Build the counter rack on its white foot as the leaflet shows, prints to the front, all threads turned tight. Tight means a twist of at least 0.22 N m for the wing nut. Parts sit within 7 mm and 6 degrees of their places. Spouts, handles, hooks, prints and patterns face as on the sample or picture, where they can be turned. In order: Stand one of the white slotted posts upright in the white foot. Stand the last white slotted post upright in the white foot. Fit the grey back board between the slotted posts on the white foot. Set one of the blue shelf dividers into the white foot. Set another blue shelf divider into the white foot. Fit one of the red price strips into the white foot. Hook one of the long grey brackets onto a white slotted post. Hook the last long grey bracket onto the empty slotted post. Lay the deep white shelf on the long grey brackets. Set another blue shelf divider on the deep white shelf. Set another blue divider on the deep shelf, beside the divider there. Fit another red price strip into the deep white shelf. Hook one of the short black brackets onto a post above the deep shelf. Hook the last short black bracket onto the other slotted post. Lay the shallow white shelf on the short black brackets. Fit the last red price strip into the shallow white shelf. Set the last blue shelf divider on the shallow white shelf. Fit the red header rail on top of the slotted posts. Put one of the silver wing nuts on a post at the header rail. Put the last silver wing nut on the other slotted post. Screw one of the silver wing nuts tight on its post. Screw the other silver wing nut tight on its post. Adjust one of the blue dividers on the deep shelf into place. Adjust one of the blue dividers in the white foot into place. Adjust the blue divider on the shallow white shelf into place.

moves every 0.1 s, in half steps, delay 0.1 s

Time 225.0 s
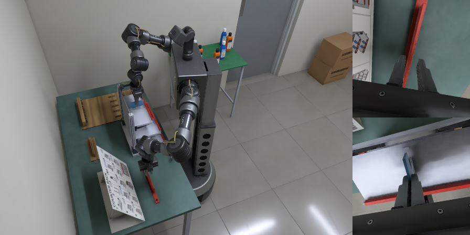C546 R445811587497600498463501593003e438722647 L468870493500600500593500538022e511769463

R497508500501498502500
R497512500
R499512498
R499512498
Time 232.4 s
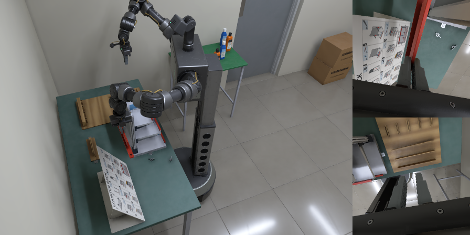C546 R418794675497600498462501593018e441707732 L432800519502600499592498539005e478714485

R489502529 L483428589e477430568
L487432594e479436570
L491436599501500502500e477448568
L493442602e476456567
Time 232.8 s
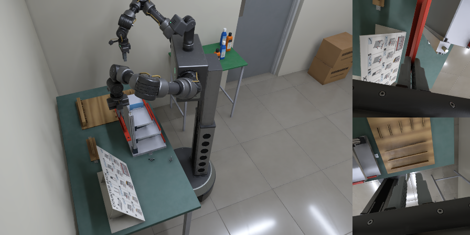C546 R415794683497600499462500592018e443709737 L428784540502600499592498539005e471698502

L497448604501502502500e477460568
R501500502 L499452610501502502500e477464571
L501458611501502502500e477468574
L502466610501502502500e477474574
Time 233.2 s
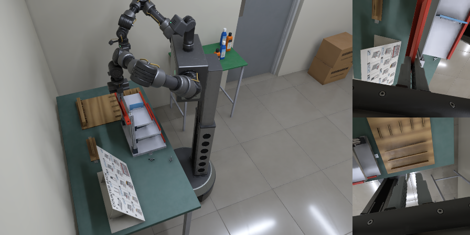C546 R415794683497600499462500593018e443709737 L427775558501600499592499538005e468692512

L504486599e476484567
L505506578
L503528543501500502500
L501538514
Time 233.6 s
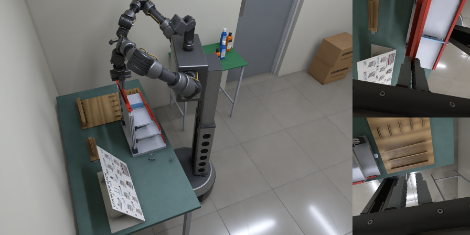C546 R416794683497600499462500593018e443709737 L428771577500600499593500538005e462689526

L500528500
hold
L502500499
hold
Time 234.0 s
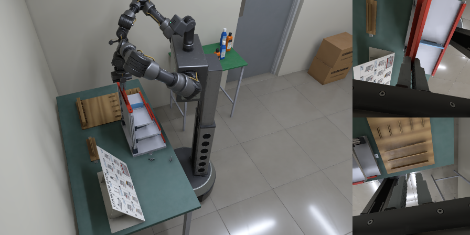C546 R415794683497600499462500593018e443709737 L428777579500600500593500538005e459692527

hold
hold
hold
L499500496
